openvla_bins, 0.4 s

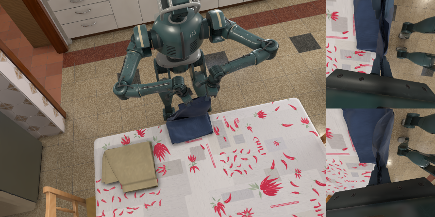R 142 -28 1432, 32 47 82, -41 -71 57, 7. L 250 -59 1438, -10 59 80, -6 -81 59, 5. Base. Camera 1404, -11 -51 -85

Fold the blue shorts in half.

138 163 124 138 125 127 12 139 163 123 139 125 128 0 128 128 128
